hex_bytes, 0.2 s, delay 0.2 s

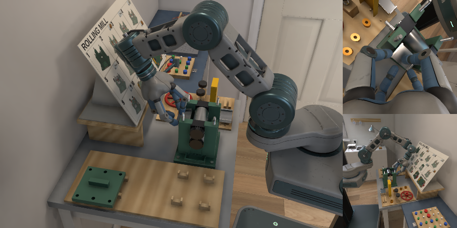R 20 728 890, 54 84 -12, -22 0 -98, 58, tips 0 -37 158, 18 0 152, 0 40 157, -18 0 151. Base. Camera 849, 0 63 77, 100 0 0

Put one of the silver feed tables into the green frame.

7F580081E81B836801BB28007E880C82580080B80082680D7E3800809800800800
